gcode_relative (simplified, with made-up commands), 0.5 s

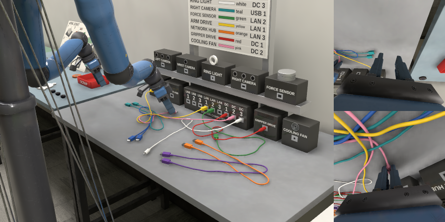R 544 6 18, 34 -24 -91, 59 81 1, 11. L 391 328 116, 34 -8 -94, 23 97 0, 34. Base. Camera -462 -1209 654, 58 72 -38, 76 -64 -5

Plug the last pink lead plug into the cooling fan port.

T1 G91 G1 X-20.4 Y-7.3 Z66.8 A0.2 B-0.1 C1.6 S0.3
